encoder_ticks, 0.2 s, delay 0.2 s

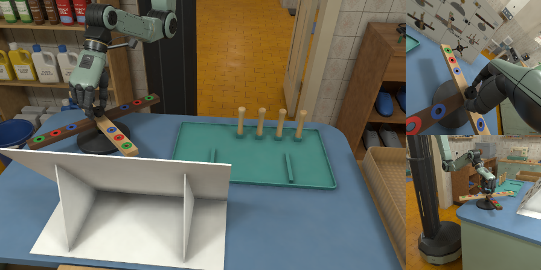R joints 39 11 106 3 -79 -9, 527 -335 963, -2 -5 -100, 86 -51 1, 28, tips 20 24 149, 19 89 150, 8 53 89, -13 49 80. Torso joints 751. Camera 1379 -249 1480, -76 21 -61, 27 96 0
2497,2172,3251,2079,1147,1944,28,20,24,149,19,89,150,8,53,89,-13,49,80,751

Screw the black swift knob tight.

2522,2161,3254,2205,1165,1532,27,20,24,149,19,88,150,8,52,89,-13,48,79,751
